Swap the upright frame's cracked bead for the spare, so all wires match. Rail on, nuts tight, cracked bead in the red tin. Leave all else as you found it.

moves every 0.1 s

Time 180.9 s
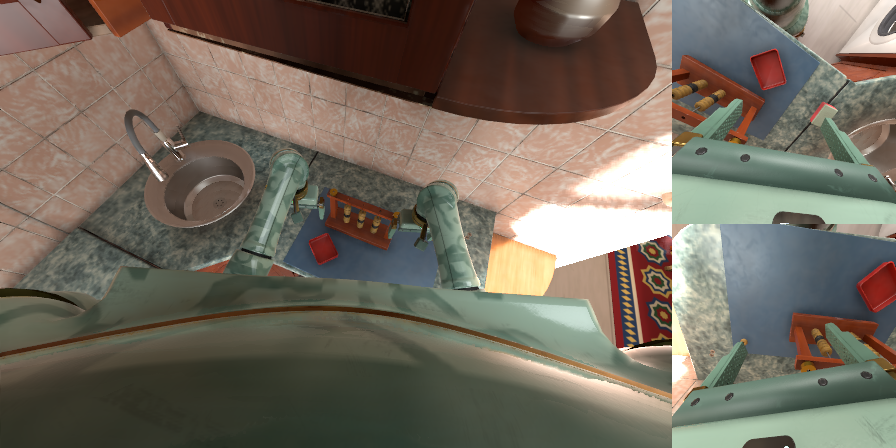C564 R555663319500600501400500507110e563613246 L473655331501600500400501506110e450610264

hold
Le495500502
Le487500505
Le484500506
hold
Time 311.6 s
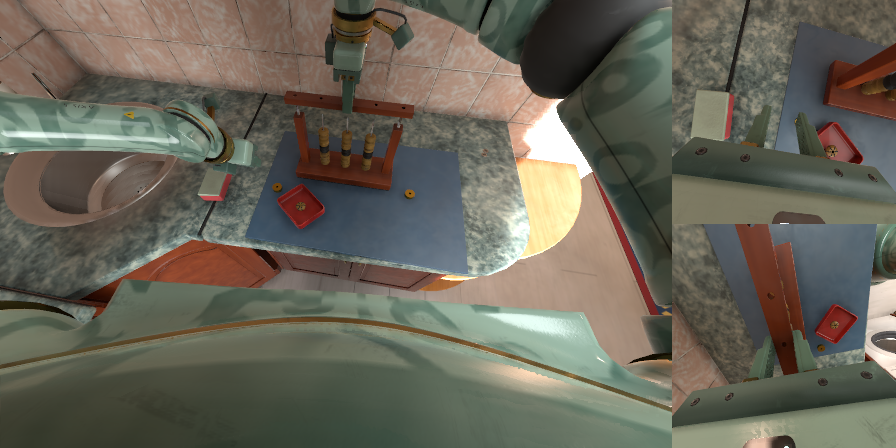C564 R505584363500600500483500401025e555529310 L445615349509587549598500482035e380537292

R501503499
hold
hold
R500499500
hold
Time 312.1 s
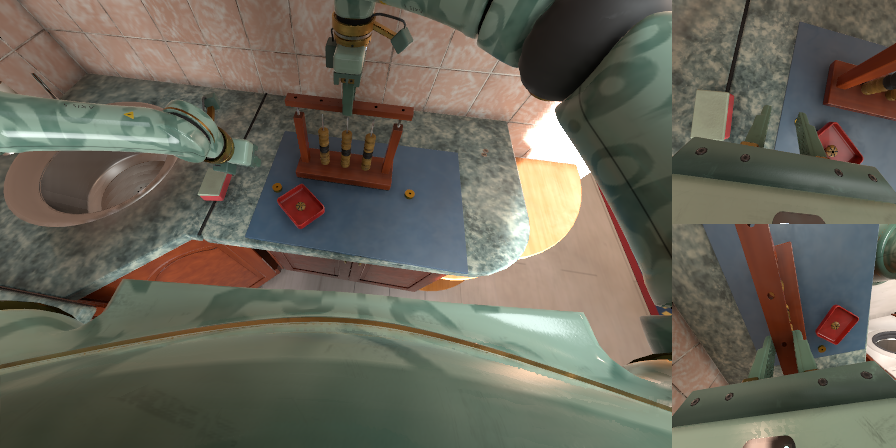C564 R505586363500600500483500401025e555530310 L445615349509587549598500482035e380537292

hold
R500500499
R500502499
R500503500
R500504500
R500503499
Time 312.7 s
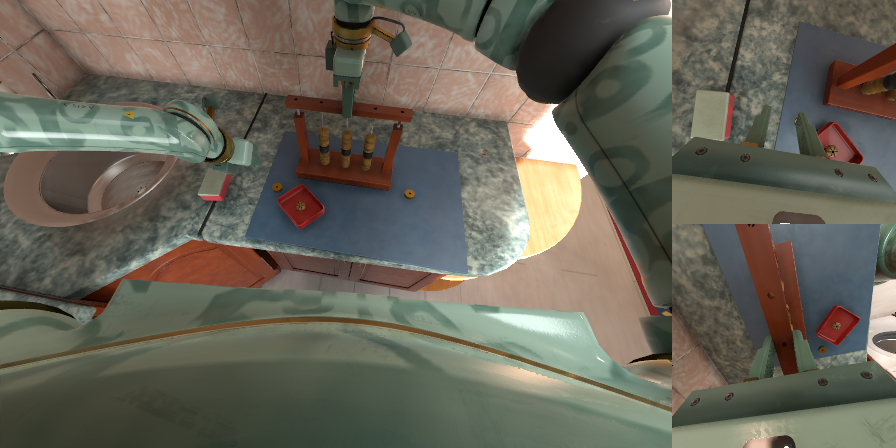C564 R505587363500600500483500401025e555531310 L445615349509587549598500482035e380538292

R500502499
hold
hold
hold
R500502499
R500505499
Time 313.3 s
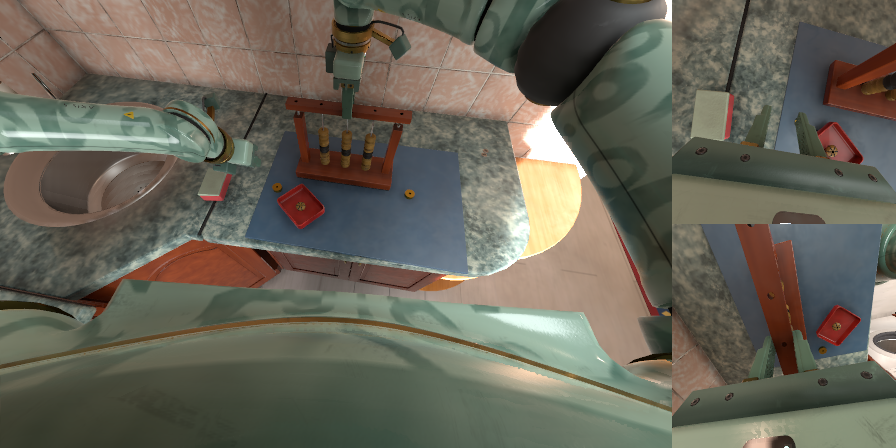C564 R505588363500600500483500401025e555531310 L445615349509587549598500482035e380538292

R500508500
R500510500
R500508499
R500505499
R500503500
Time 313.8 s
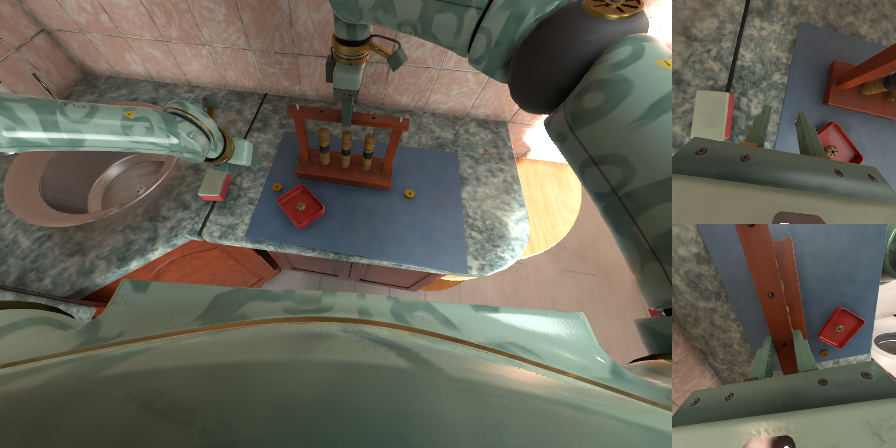C564 R505593363500600500483500401025e555534310 L445615349509587549598500482035e380538292

hold
hold
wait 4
R500501499500500500520 L501502500499497500511
R500500499 L503505499496493501500
R501497500 L505509498493488501500
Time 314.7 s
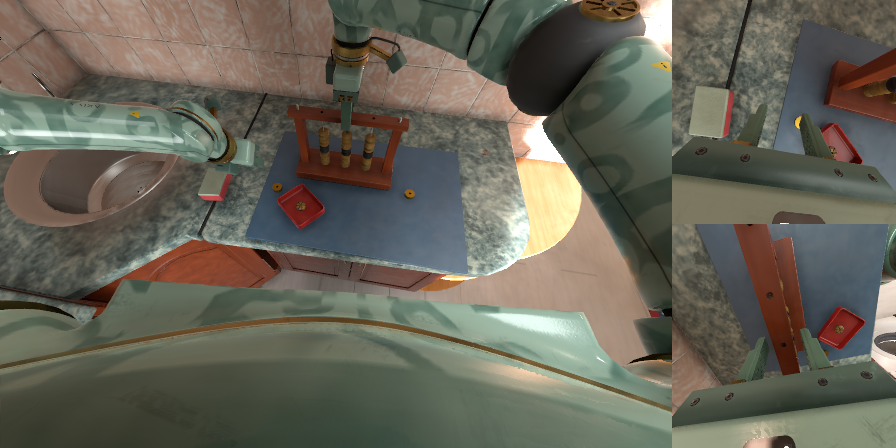C564 R505593363500600500483500401045e555534310 L445616349506588547599500487046e382538294

R501492500 L508512497489483500500e522497521
R503487497500498500500 L511517496486477499500e529498525
R506484493500496500500 L513519495483473498500e532501525
R513485487500491500500e525487499 L515521494482472496500e530505521
R519487479500485500500 L516520495483473494500
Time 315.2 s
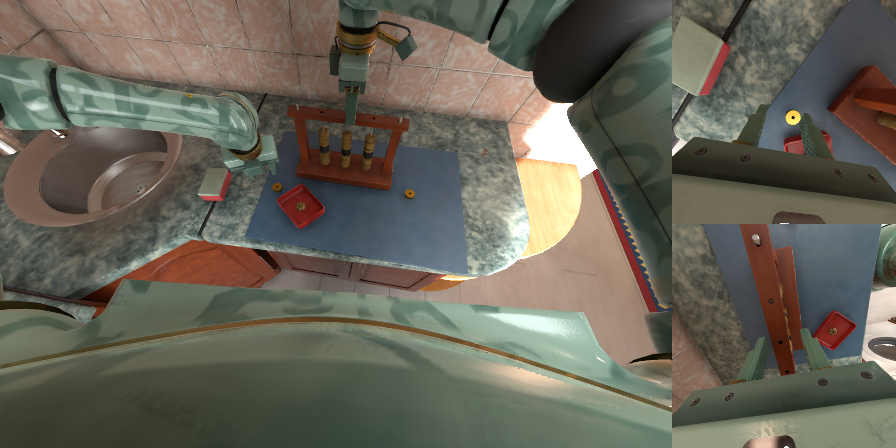C564 R508587360500600500490501400045e561530310 L451626346494598520595499531046e396538306

R527492470500480500500 L515517495486476494500
R533498464499475500500 L513513496489480494500
R536503462499473500500 L509509497493487495500
R535508464499472500500 L505505498496492497500
R533516471499472500500 L502502499
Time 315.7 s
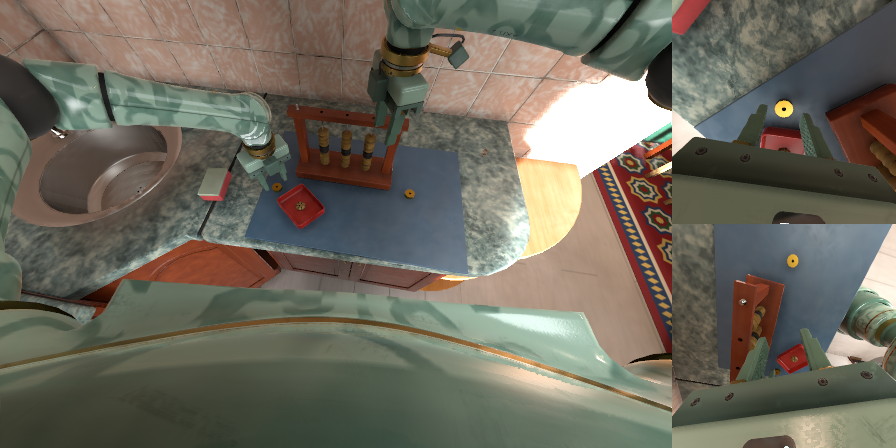C564 R525587342500600501536501407045e587530305 L457633345500600500580500560046e403543310

R530525480499472500500
R527536490499472500500
R524543499500472500500
R523547503500472500500
R522549504500473500500
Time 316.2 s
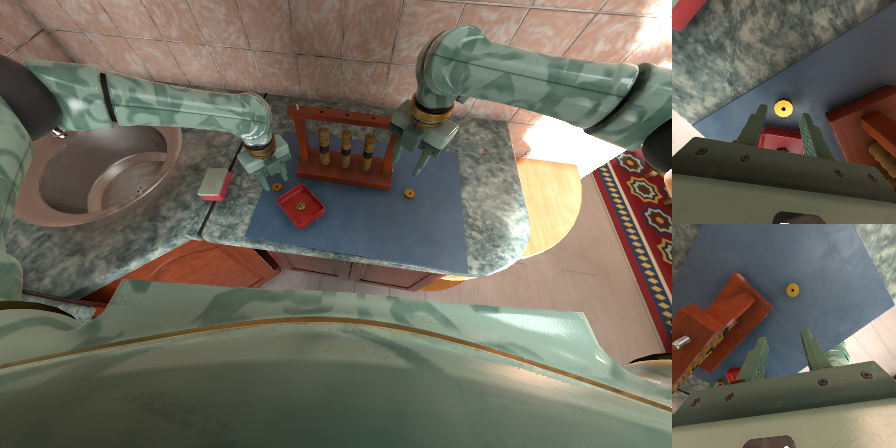C564 R540607338500600500578500438045e600547297 L457633345500600500580500560046e403543310

R521548504500473500500
R520545505501474500500
R517539504501478500500
R514530503501483500500
R509519502501489500500
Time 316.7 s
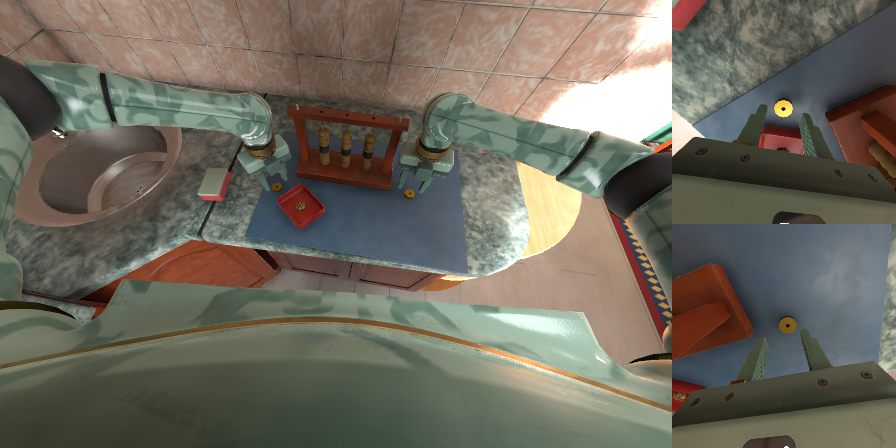C564 R549628340500600499597500475045e602562292 L457633345500600500580500560046e403543310

R504510501501495500500
R501503500500498500500
hold
R500499500
hold
hold
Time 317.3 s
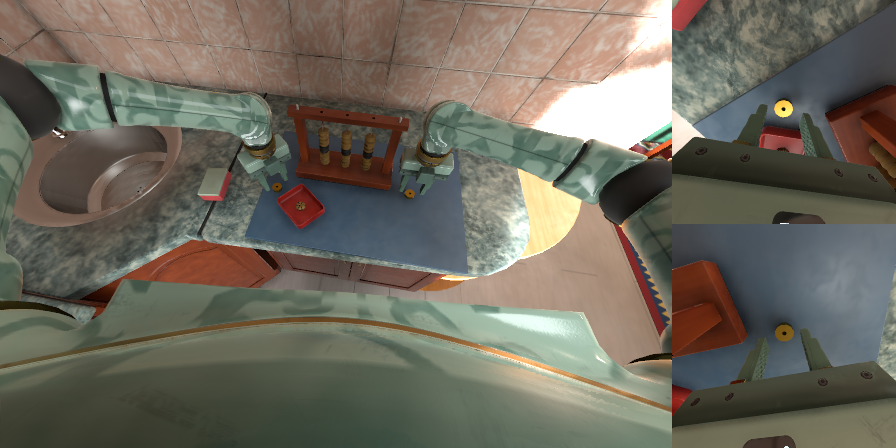C564 R551632340500600500598500483045e602564291 L457633345500600500580500560046e403543310

R500501499501503500491 L500502499500501500491
R500503500501506500500 L500506499500502500500
R500507500500510500500 L499510500500503500500
R500510500499512500500 L499512500500503500500
R501511500500510500500 L500511500500502500500
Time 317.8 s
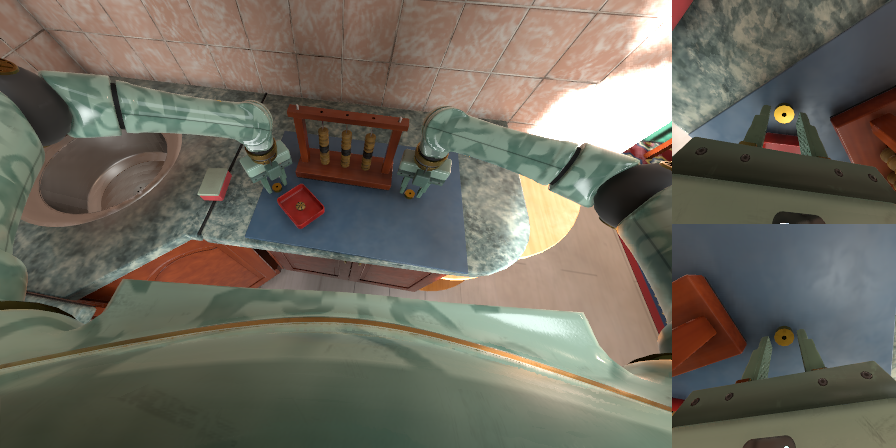C564 R551636341500600500595500467036e601565291 L457638345500600500582500557037e404546310

R501510499500506500500 L500508500
R500507499 L500504499
R499504499 L500502499
hold
R500500500
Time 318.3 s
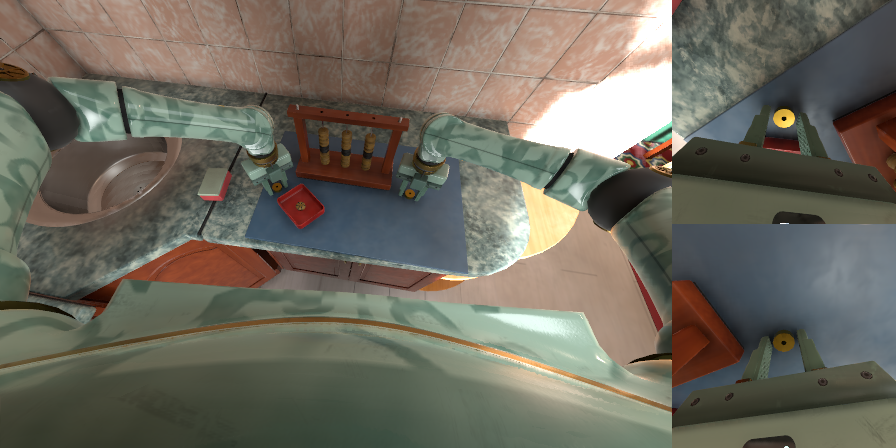C564 R551639340500600500593500464036e601567290 L457640345500600500583500556037e404547310

R500500500501500500463 L500499500500500500463
hold
hold
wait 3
R500496499 L500496499
R500491499500499500500 L500492499
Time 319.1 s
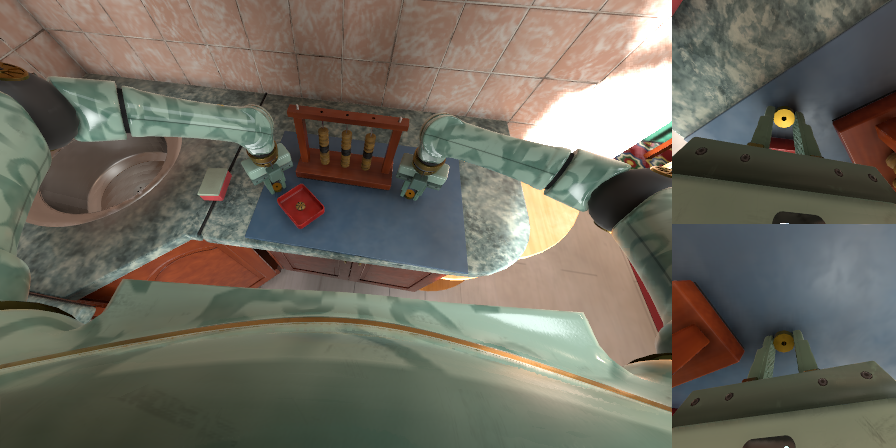C564 R551638340500600500593500464026e601567290 L457639345500600500583500556026e404547310

R500482500500496500500 L501487500500496500500
R499474501499492500500 L502482500500491500500
R497463501500486500500 L503478501500483500500
R495454501500480500500 L504476502500477499500
R495449502500474500500 L506476502500472499500e502482502
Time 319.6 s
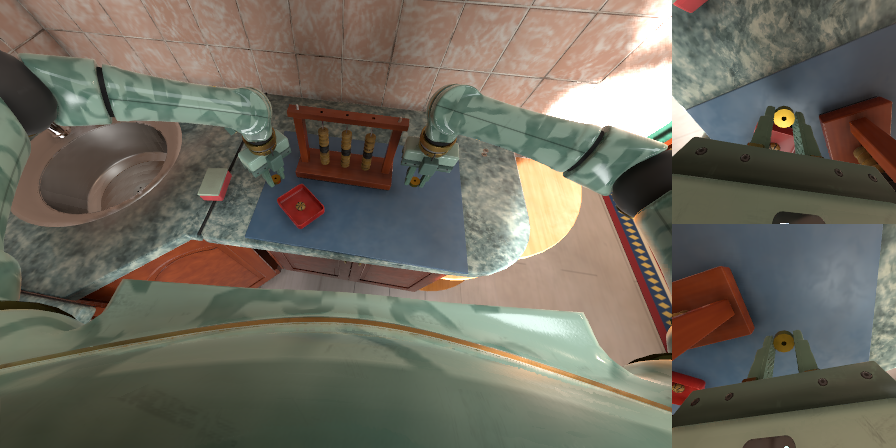C564 R550622341500600501599500485026e603559292 L458629345500600500567500575026e403541310

R494447502499471500500 L506477503500468500500e505481503
R494446502499470500500 L507478503500466500500e506481503
R493446503500469500500 L507478503500466500500e506480502
R490451506500469500500 L507478503500466500500e507480502
R487457511500470500500 L506478503500466500500
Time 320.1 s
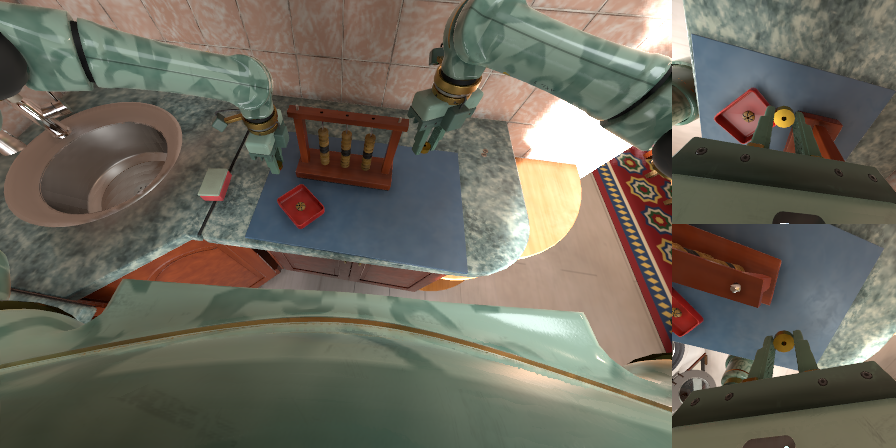C564 R546596343500600500593500536026e601545297 L461618347500600500516500599026e406530312

R482468519500471500500 L506478503500466499500
R479478526500472500500 L506477503500466499500
R479489526500476500500 L507478503500466499500
R482498522501482500500 L507478503500466500500
R488504514501489501500 L507478503500466500500e511478499
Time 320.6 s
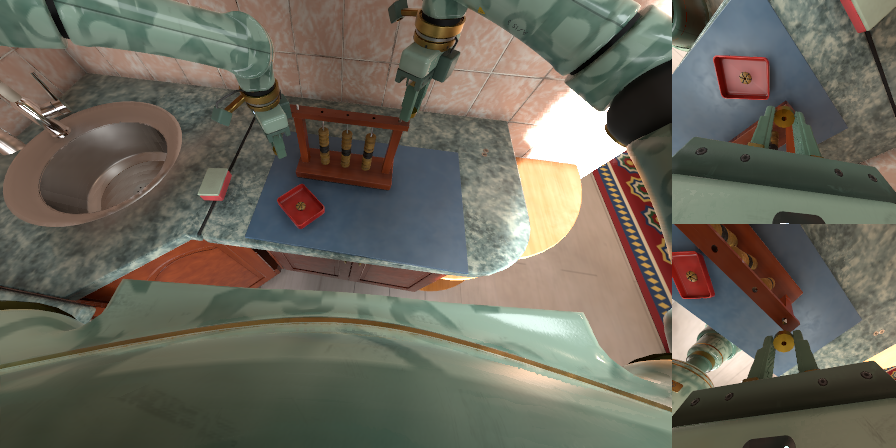C564 R536583355501600499562500579026e586541305 L465605349500600500447500585026e410520311

R494506508501495501500 L507477503500466500500e508481498
R498504503 L507477502499466499500e504488498
R499502500 L507478502500466499500e505488498
L506479503500466500500e505489498
L506478503500466500500e506490499
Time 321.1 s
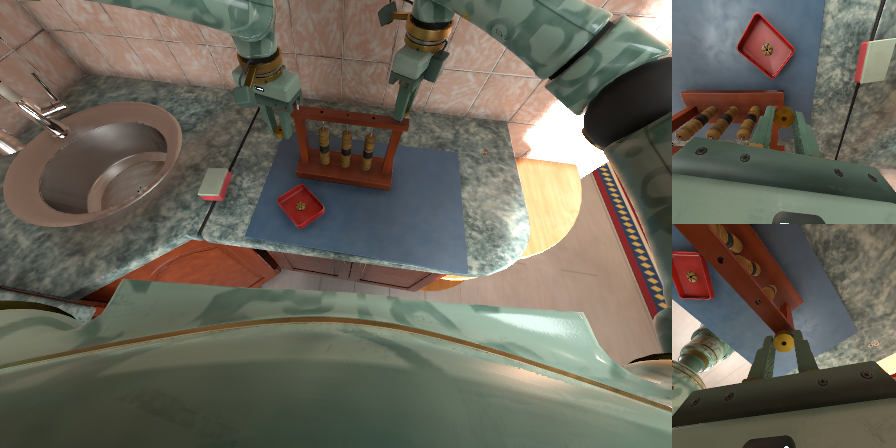C564 R534585357500600500558500581026e583543306 L469593351500600500406500535026e414512311

R501500500 L507480505500466500500e505493499
L507482508500466500500e506498501
L507486511500466499500e509500503
L508490514500466499500e512501504
L508493517500466500500e517503506
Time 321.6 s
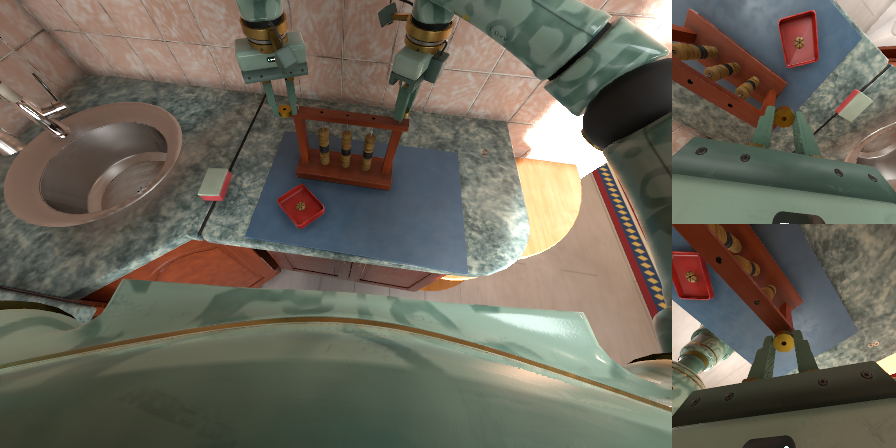C564 R534585358500600500558500581026e583544306 L473585357500600500404500470026e419510311

L508495519500467500500e516507506
L508497518501470500500e515508506
L506500516501474500500e514509506
L504502511501480500500e509510505
L503505507500487500500
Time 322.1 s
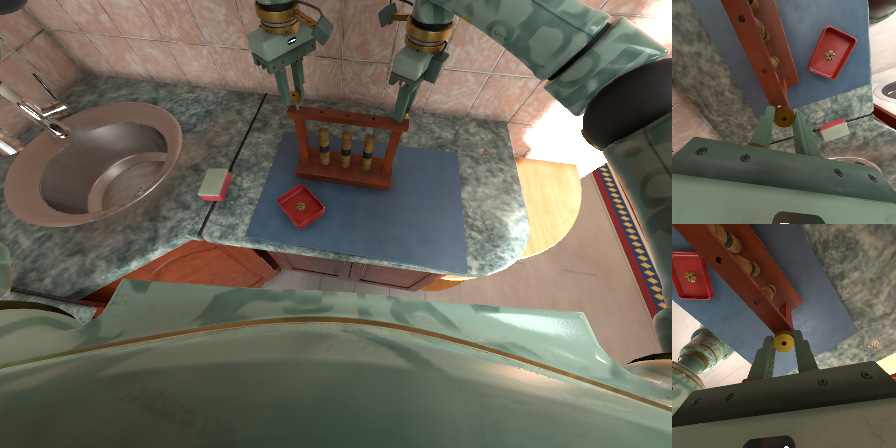C564 R534585358500600500558500581026e583544306 L476584365500600500430499428026e426515315

L501505504
L500504500501499500500
L500502499
hold
hold
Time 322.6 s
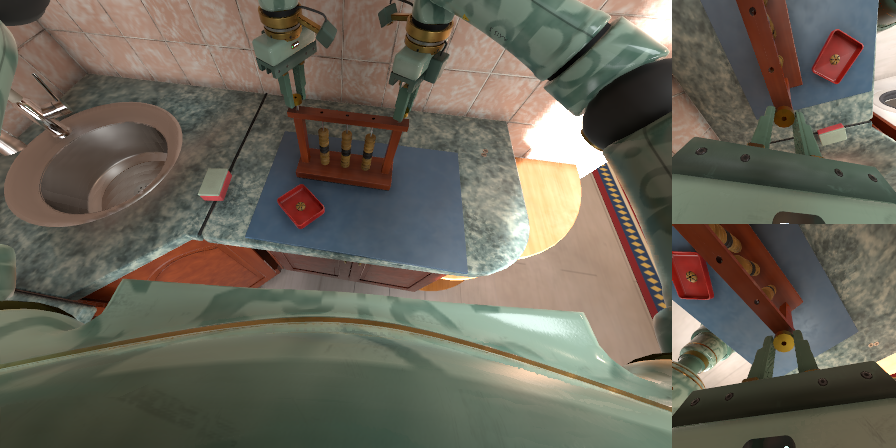C564 R534585358500600500558500581026e583544306 L477587367500600500436500423026e427516315

hold
hold
R500500499 L500500499500499500500
R500501499
R500503499 L500502500
R500504499 L500504500
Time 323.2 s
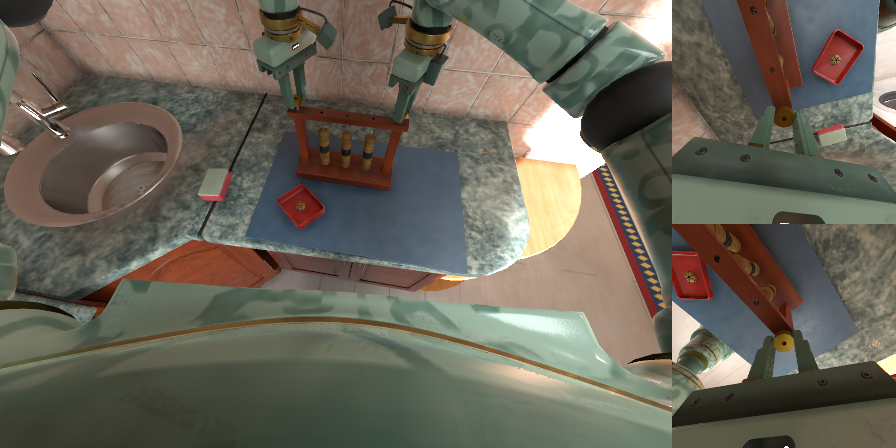C564 R534586358500600500558500581026e583544306 L477588367500600500437500422026e427517315

R500504499 L500505499
R500504500 L500504499
R500504500 L500504500
R500504499 L500504500
L500502499
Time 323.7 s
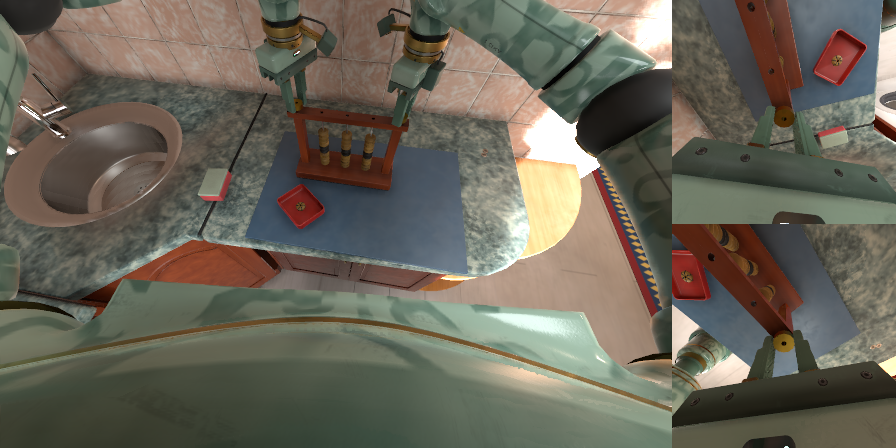C564 R534589358500600500558500581026e583546306 L477590367500600500437500422026e427518316

hold
hold
hold
R499500499500523500500 L500501499500524500500
R500500499500546500500 L500501499500547500500
R500500500499554500500 L500501499500554500500
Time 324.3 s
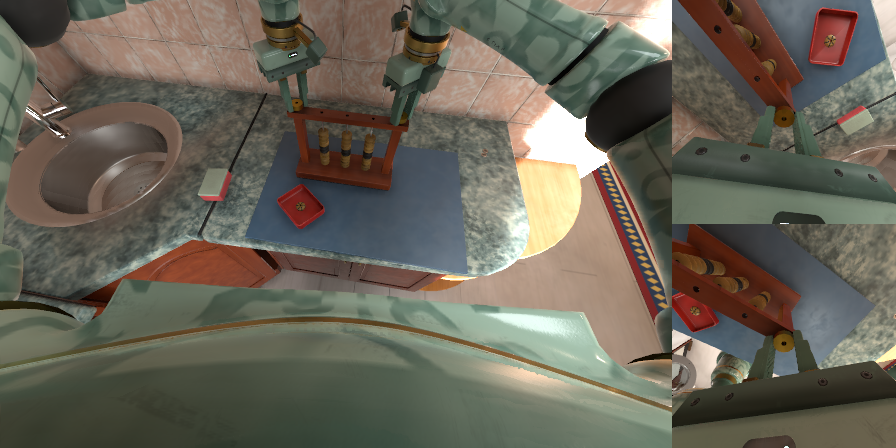C564 R534589358500600500588500548026e584544306 L477590367500600500410500457026e426521316

R500500500499555499500 L500501498500555501500
R501500499500555499500 L499501498500556501500
R501500499500555500500 L499501498499556501500
R501500499499555499500 L499501498499555501500e497511500
R501500499499555499500 L499501498500555501500
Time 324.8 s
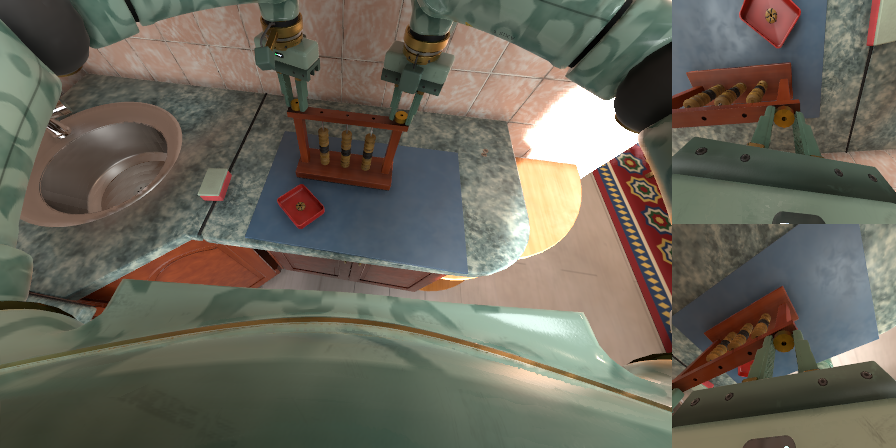C564 R534589357500600500585500448026e585536306 L477590367501600500417501556026e424528317

R501500499500554499500e500484500 L499501498500556501500
R501500499499554499500 L499501498500556501500
R501500499499555499500 L498501498500556502500
R501500498499555499500 L498501498500555502500
R501500498499555499500 L498501498500555501500
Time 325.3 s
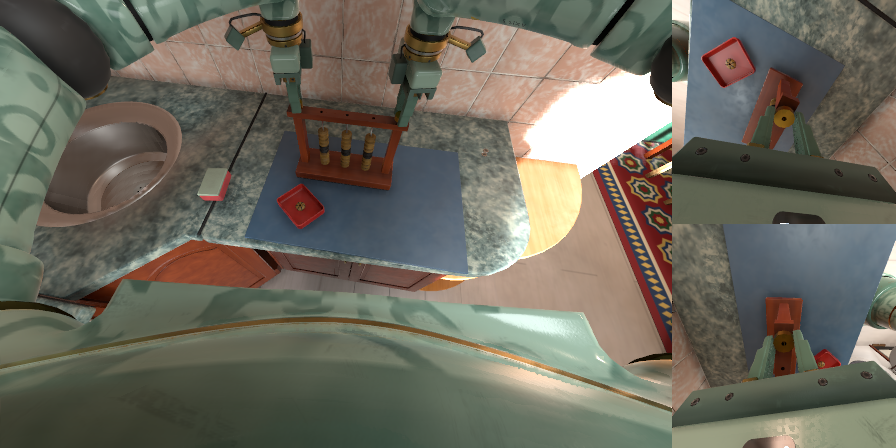C564 R534588357499600501498501400026e585528305 L477589367501600500508500600026e423534317

R501500498499555499500 L498501498500556501500
R501500498499555499500e495483499 L498502499500556501500
R501500498499554499500 L498502499500555501500
R500500498499554500500 L498502499501555501500
R500500498498555500500 L498502499501556501500
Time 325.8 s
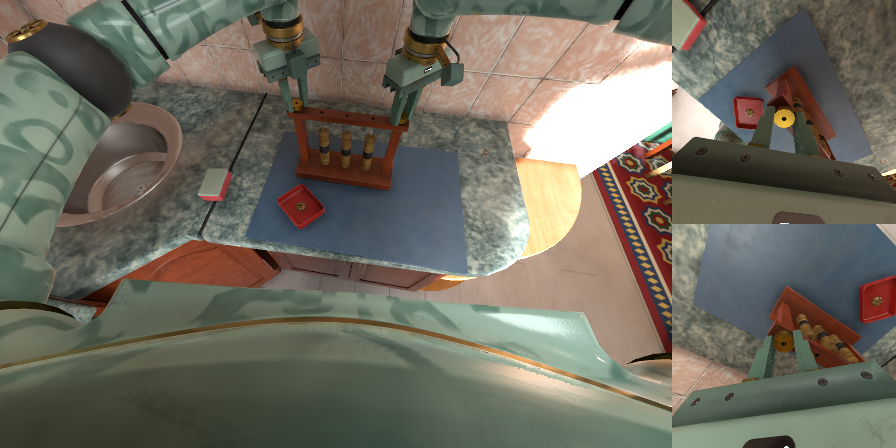C564 R534589358500600501413500451026e583521305 L477590367501600500590499543026e424541317

R500500498498555500500 L498502499500556501500
R500500498499555500500 L498502499500555501500
R499500498499554500500 L498502499500555501500
R499500499499554500500e497497500 L499502499500556501500
R499500499499554500500e499500500 L499502499500555501500
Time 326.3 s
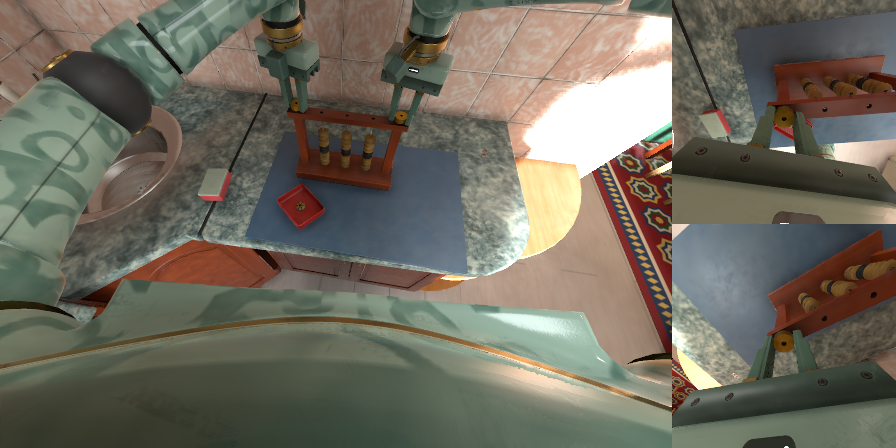C564 R534589358500600501414500551026e580515304 L477590367501600500583499444026e426548317

R499500499499551500500e499502501 L499502499500552501500
R499500499499532500500 L499502499500533501500
R499500499500511500500
hold
hold
hold
L500499499500500500500
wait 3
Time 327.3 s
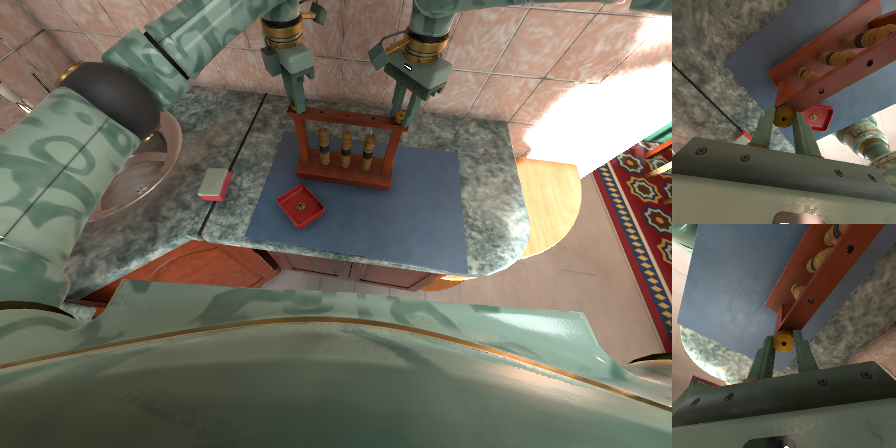C564 R534589358500600500440500580026e580515304 L477590367501600500555500416026e427550316

R499500499500500500511 L500500499500500500511
hold
hold
L499499500
R500499500500491500500 L499499500500492500500
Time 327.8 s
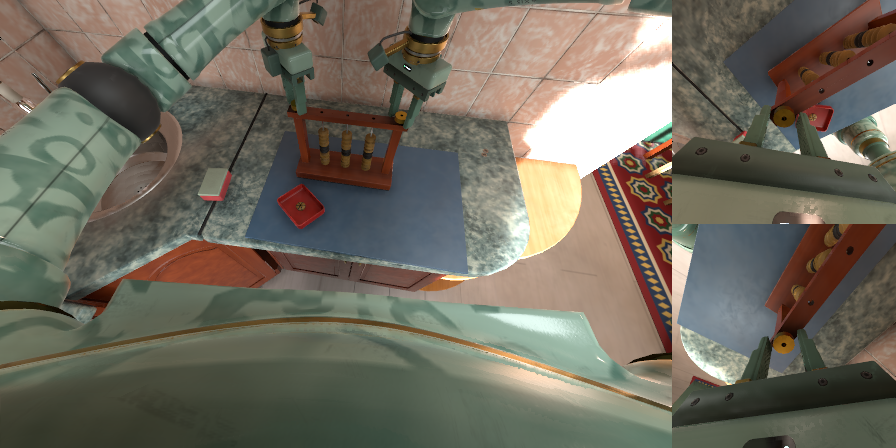C564 R534589357500600500439500579037e580515304 L477590367501600500556500417037e427550316

R500499500500471500500 L499501499500471500500
R501500499500454500500 L500501499500454500500
R501500499500448500500 L500500499500448500500
R500500499500447500500 L500500499500447500500
R500500500500447500500 L500499499500448500500
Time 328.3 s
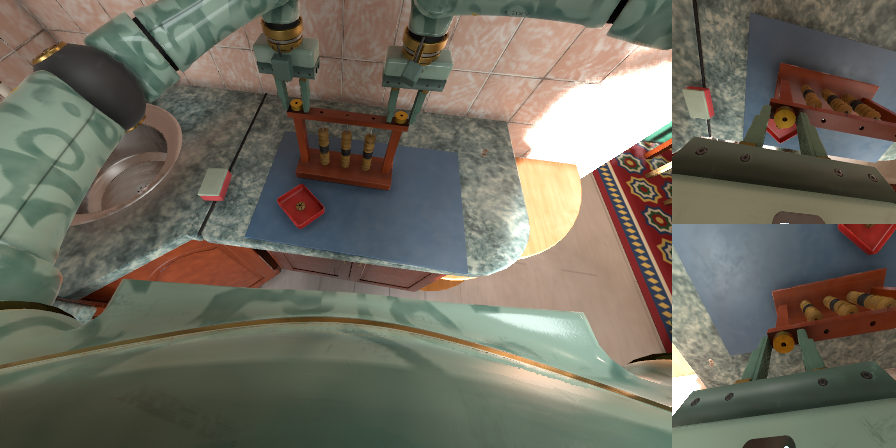C564 R534589357500600500400500503037e582522305 L477590367500600500600500491037e425546317

R500500500500447501500 L500499500500448500500
R500499499500448501500e504511500 L500499500500447499500
R500499499501448500500 L500499500501447499500
R500500499501448500500 L500499499500447500500
R500500499500447500500 L500499499500447500500
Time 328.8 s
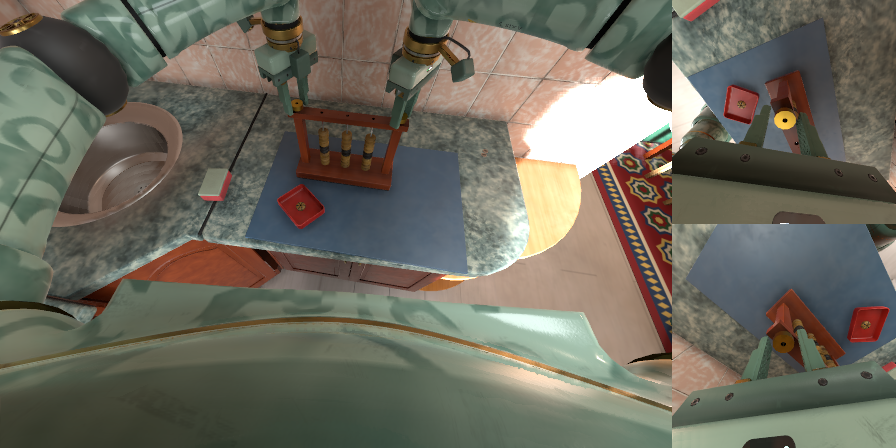C564 R534589358500600500444500417037e585530306 L477590367500600500561500579037e424540317

R500500499500447500500 L501499500500448500500
R500500500501448500500 L500499500500448499500
R500500499501448500500 L500499499500448499500
R500499499500447500500 L500499499500447500500
R500499499500447500500 L500499499500447500500
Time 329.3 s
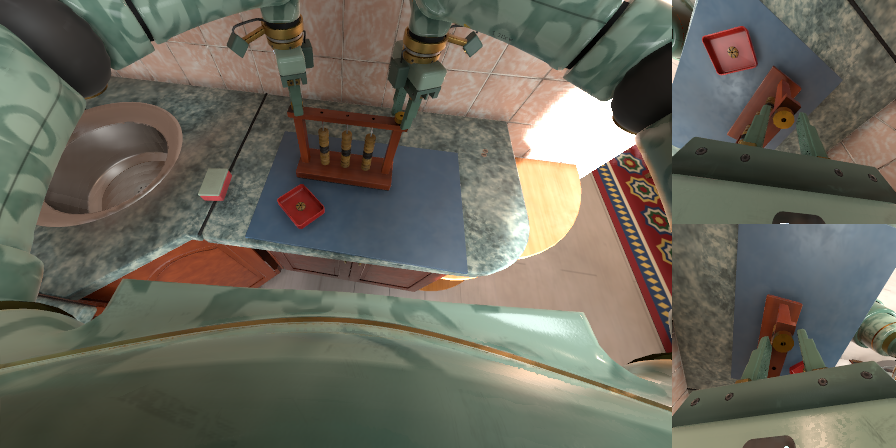C564 R534589358500600500540500408037e585537306 L477590367500600500466500594037e424534317

R500500500500447501500 L500499499500447499500
R500500500500447501500 L500499500500447499500
R500500499501448500500 L500499500500448500500
R500500499501448500500 L500499499500448500500
R500500499501447500500 L500499499500447499500
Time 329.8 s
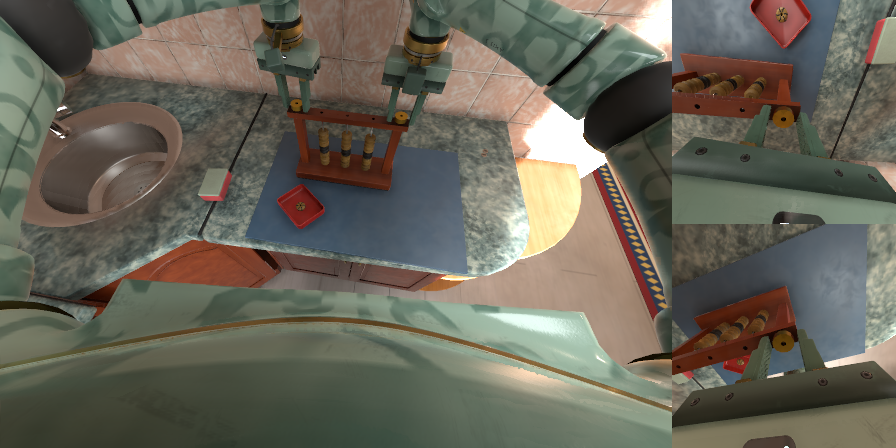C564 R534589358500600500599500485037e584544306 L477590367500600500402500521037e424528317

R500500499500447500500 L500499499500447499500e503485499
R499499499500448500500 L500499500500448499500
R500499499500448501500 L500499500500448500500
R500500499500447501500 L500499499500447500500
R500500500501447500500 L501499499500447499500
